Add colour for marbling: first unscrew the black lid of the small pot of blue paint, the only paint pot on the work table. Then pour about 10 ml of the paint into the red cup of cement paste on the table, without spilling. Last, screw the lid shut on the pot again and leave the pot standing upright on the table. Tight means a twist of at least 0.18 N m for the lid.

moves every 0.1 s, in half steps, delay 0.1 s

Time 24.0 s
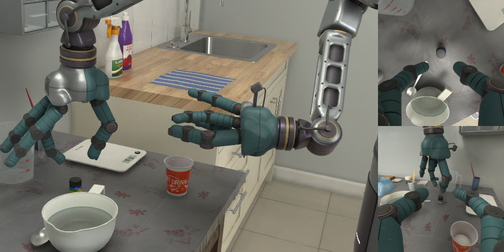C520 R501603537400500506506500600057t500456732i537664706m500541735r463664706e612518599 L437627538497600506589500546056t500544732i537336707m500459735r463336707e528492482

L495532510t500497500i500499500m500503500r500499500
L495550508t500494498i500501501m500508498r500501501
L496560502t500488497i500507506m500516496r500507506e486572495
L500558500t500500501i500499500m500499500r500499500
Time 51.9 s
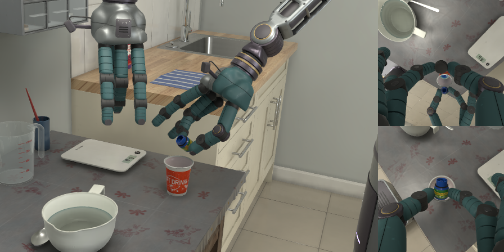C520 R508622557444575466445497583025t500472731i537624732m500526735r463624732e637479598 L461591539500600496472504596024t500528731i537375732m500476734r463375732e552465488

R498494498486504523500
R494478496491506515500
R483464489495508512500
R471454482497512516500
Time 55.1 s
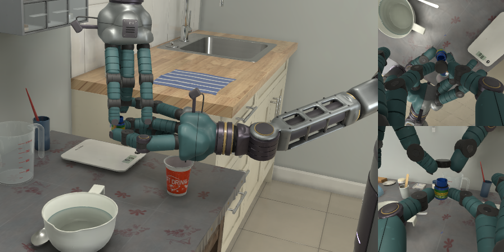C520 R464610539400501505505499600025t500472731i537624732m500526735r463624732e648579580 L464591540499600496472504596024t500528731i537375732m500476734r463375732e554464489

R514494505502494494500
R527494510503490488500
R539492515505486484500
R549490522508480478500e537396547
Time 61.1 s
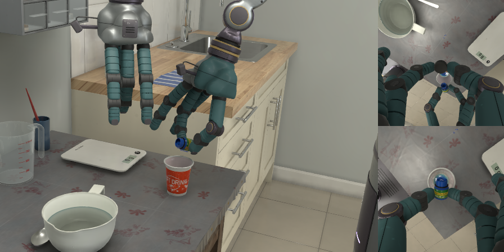C520 R507622557467592480444498583025t500472731i537624732m500526735r463624732e606453583 L464591540500600496472504596024t500527731i537375732m500475735r463375732e555464489

R506500500484500525500e609590568
R506502500482502525500e614602564
R504500500482502527500
R504502500482500529500e629632551
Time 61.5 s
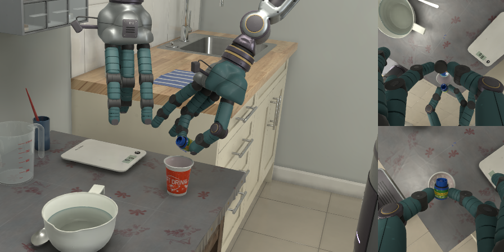C520 R508622557453583471444498583025t500472731i537624732m500526735r463624732e627470594 L464591540499600496472504596024t500527731i537375732m500475735r463375732e555464489

R504502500482500529500
R502500500482502529500
R502500500484502527500
R498490498488504521500
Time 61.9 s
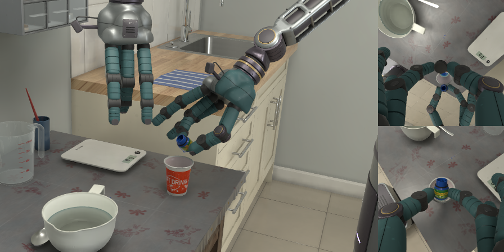C520 R508622557440571462444497583025t500472731i537624732m500526735r463624732e646489600 L464591540500600496472504596024t500527731i537375732m500475735r463375732e554464489

R490476493493506516500
R479462486495510514500
R469452482495514516500 L500496496
R460454475493518520500
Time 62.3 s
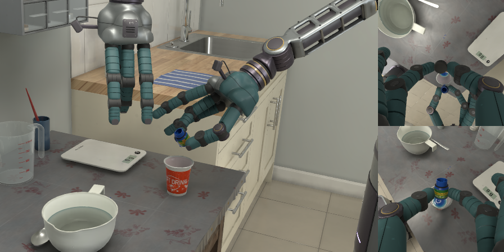C520 R504617556429559462449495586025t500472731i537624732m500526735r463624732e659504600 L464591540500600496472504596024t500527731i537375732m500475735r463375732e554464489

R450460472492522525500
R446474470492524527500
R444490470492524529500
R442500468492524529500
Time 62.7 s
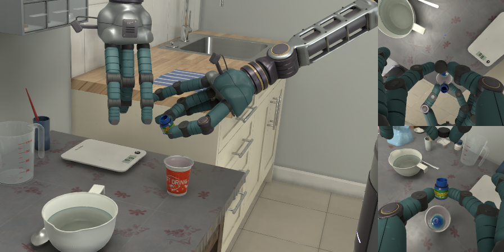C520 R494610552417546470463493593025t500472731i537624732m500526735r463624732e661514599 L464591540500600496472504596024t500527731i537375732m500475735r463375732e554464489

R442502468492524529500e506672466
R442502468490524529500e493660461
R442502468490524529500e477650456
R442502466492524527500e465636453
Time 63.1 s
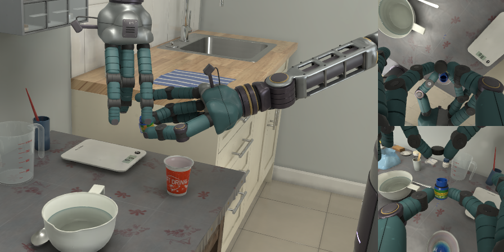C520 R479610546404524485483494598025t500472731i537624732m500526735r463624732e660552592 L464591540499600496472504596024t500527731i537375732m500475735r463375732e554464489

R446504466492524525500e451616456
R454502471492520523500e453600456
R462502475495516518500e463592453
R473500482495512512500e477572458
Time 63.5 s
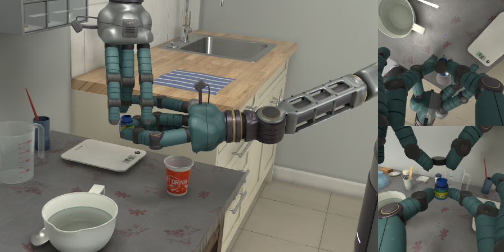C520 R468610540400505500500498600025t500472731i537624732m500526735r463624732e651574582 L464591540499600496472504596024t500527731i537375732m500475735r463375732e555464489

R485500487497508508500e484546471
R493498491
hold
R500496498500500500500
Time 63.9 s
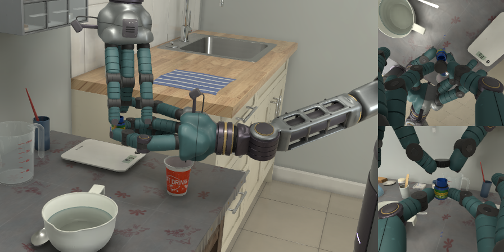C520 R464610539400500505505499600025t500472731i537624732m500526735r463624732e649580579 L464591540499600496472504596024t500527731i537375732m500475735r463375732e555464489

hold
hold
hold
hold
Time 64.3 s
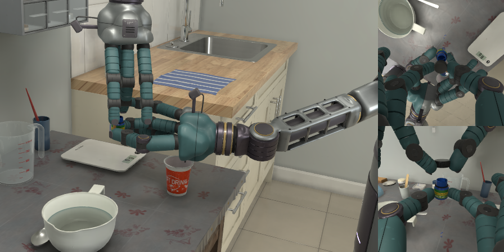C520 R464610539400500505505499600025t500472731i537624732m500526735r463624732e649580579 L464591540499600496472504596024t500527731i537375732m500475735r463375732e554464489

hold
hold
hold
L496502498496500498500
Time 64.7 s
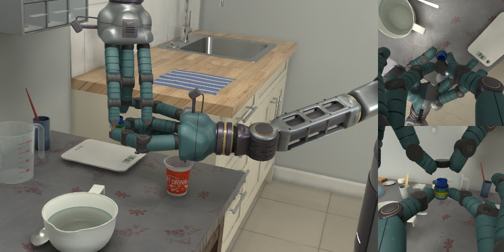C520 R464610539400500505505499600025t500472731i537624732m500526735r463624732e649580579 L464591540499600496472504596024t500527731i537375732m500475735r463375732e554464489

L494512500492500495500
L494522500494500496500
L496526498
L500520496
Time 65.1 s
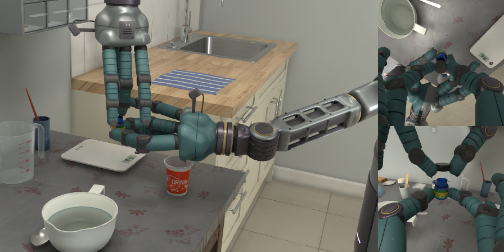C520 R464610539400501505505499600025t500472731i537624732m500526735r463624732e649580579 L463594541502600492472509596024t500527731i537375732m500475735r463375732e551470490

L502514496
L502512496
L500510496
L500508496
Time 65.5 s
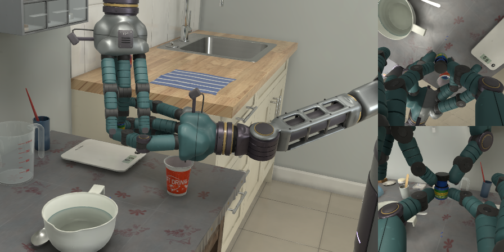C520 R464610539400500505505499600025t500472731i537624732m500526735r463624732e649580579 L463598540502600492472508596024t500527731i537375732m500475735r463375732e550472490

L502504496502502500500
L502500496502516500500
L502496496500536500500
L502498494500566498500e470484478
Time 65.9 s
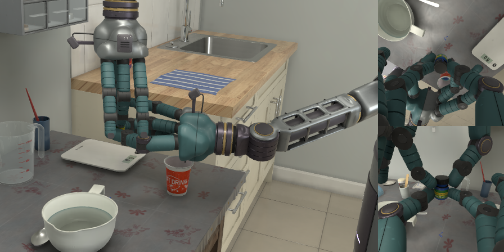C520 R464610539400500505505499600025t500472731i537624732m500526735r463624732e649580579 L463600540501600493480508598024t500527731i537375732m500475735r463375732e549472490

L502498494500590496500e459468463
L499496492502600496500
L501496492502600496500
R502496498 L502498494502602496500
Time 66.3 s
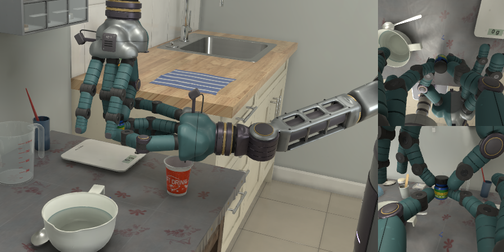C520 R464610538400501505505499600025t500472731i537624732m500526735r463624732e649580579 L463600540498600493547507588024t500527731i537375732m500475735r463375732e543463483

L500498494500602496500
L499498492500600494500
L497496492500600494500
L496496494502602496500
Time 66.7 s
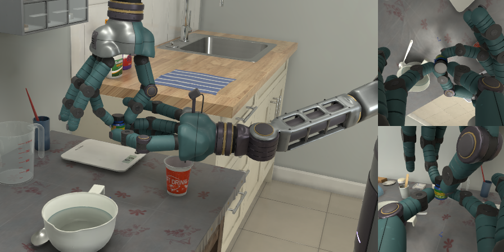C520 R464610539400500505505499600025t500472731i537624732m500526735r463624732e649580579 L463600539497600495593505537024t500527731i537375732m500475735r463375732e539459478

L496498496502600496500
L498498496500600496500t500490496m500519493
L496498496500600496500
L496498496502590496500
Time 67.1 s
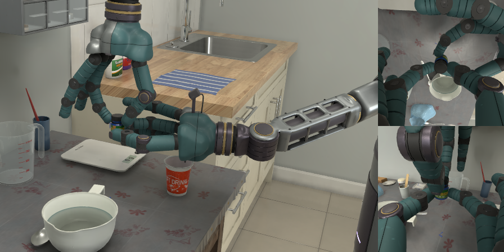C520 R464610539400501505505499600025t500472731i537624732m500526735r463624732e649580579 L462600539498600499591502459024t500527731i537375732m500475735r463375732e531456470

L498496496502566496500
L498496496500538498500
L500498496500514500500
hold
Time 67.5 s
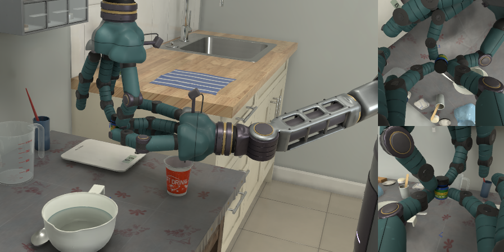C520 R464610538400500505505499600025t500472731i537624732m500526735r463624732e649580579 L461600539500600501558500418024t500527731i537375732m500475735r463375732e524457464

hold
L500496496500496500500t500492497m500515494
Lt500497499m500506498
L500494498500494502500t500501500m500499500
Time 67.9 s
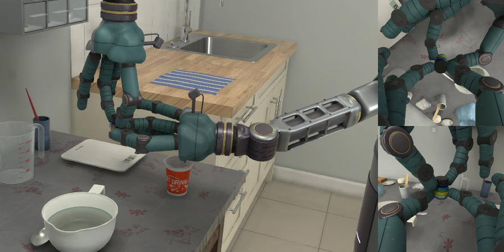C520 R464610538400500505505499600025t500472731i537624732m500526735r463624732e649580579 L461600539500600500558500418024t500528731i537375732m500475735r463375732e524457464

L502492498500490502500t500501500m500499500
L502490496500478502500t500502500m500498500
L502490496500460502500t500502500m500498500
L502492496500432502500t500505500i500495498m500494500r500495498
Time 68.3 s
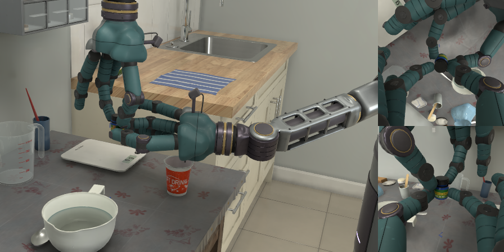C520 R464610539400500505505499600025t500472731i537624732m500526735r463624732e649580579 L461600539499600500565501424028t500529731i537375732m500473735r463375732e526457465

L506496498500408502500t500508500i500478488m500494500r500478488e535510539
L506496498500398502500i500471482r500471482
L506494500500398502500t500503501i500473482r500473482
L504494498500398502500i500481486r500481486
